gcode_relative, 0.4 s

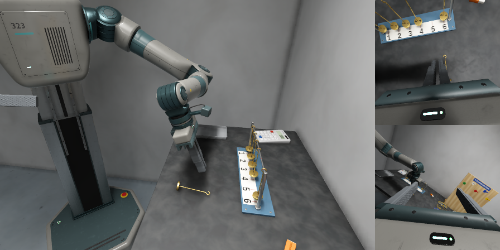R 549 -87 390, 46 88 -7, 83 -40 40, 128. L 616 334 87, 22 27 -94, 74 -68 -2, 10. Camera 1058 -3 541, -74 47 -47, 54 84 0

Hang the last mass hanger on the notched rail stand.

T2 G91 G1 X11.1 Y-17.8 Z-25.0 A-12.1 B10.4 C-2.1 S9.8
